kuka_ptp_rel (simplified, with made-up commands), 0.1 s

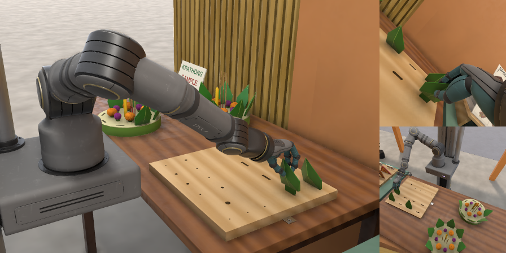R joints 94 64 61 119 -16 -14 -55, 499 -200 67, 41 0 -91, 91 0 41, 5, tips 13 30 104, 18 47 105, 4 48 105. Torso joints 558. Base. Camera -132 -814 507, 48 80 -36, 86 -51 0

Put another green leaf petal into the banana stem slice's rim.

PTP_REL {A1 0.01, A2 -2.66, A3 1.19, A4 2.56, A5 1.48, A6 -1.07, A7 0.89}
GRIP(0.0)
